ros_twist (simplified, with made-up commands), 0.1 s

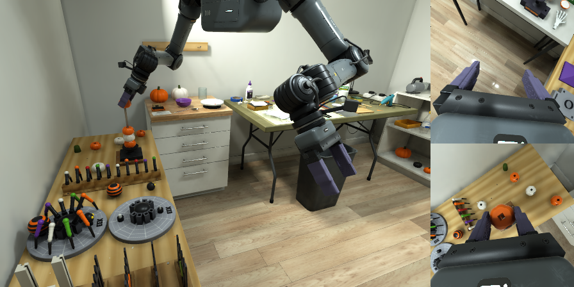R 409 -243 1015, 43 -36 -83, -65 -76 0, 51. L 236 631 1019, -9 64 -77, 99 14 0, 94. Base. Camera 715 817 1297, -55 -72 -42, -80 60 2

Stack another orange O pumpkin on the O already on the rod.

right_twist: {linear: {x: 0.001, y: 0.000, z: -0.044}, angular: {x: 0.00, y: 0.00, z: 0.00}}
right_gripper: {position: 0.047}
left_twist: {linear: {x: 0.000, y: 0.000, z: 0.000}, angular: {x: 0.00, y: 0.00, z: 0.00}}
left_gripper: {position: 0.094}
cmd_vel: {linear: {x: 0.000, y: 0.000}, angular: {z: 0.00}}
